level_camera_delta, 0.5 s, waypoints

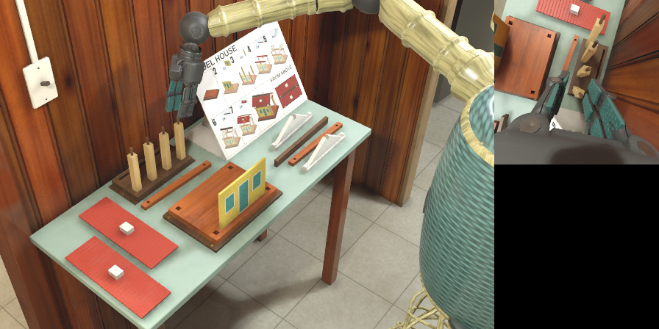R -188 1079 1446, -22 93 -29, -77 1 63, 36. Camera 1302, 0 67 75, 100 0 0

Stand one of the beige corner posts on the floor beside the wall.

R488530514501500501500
